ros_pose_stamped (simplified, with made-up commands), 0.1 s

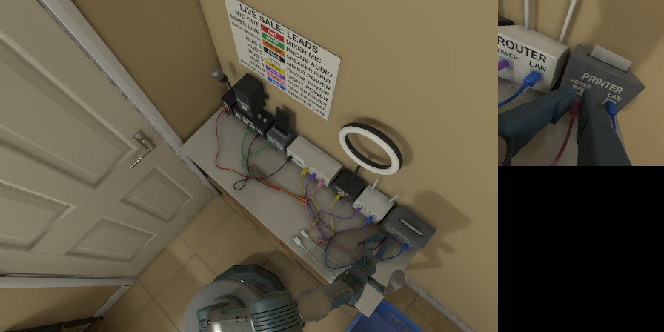R 558 -420 904, 90 -30 -32, -27 -95 12, 11. Base. Camera 273 -177 2046, 27 28 -92, 45 -88 -14
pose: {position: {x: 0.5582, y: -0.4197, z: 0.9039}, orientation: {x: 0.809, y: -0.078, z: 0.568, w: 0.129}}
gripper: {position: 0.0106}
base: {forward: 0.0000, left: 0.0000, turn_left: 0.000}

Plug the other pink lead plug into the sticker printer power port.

pose: {position: {x: 0.5668, y: -0.4215, z: 0.9049}, orientation: {x: 0.795, y: -0.063, z: 0.586, w: 0.142}}
gripper: {position: 0.0004}
base: {forward: 0.0002, left: -0.0001, turn_left: 0.000}
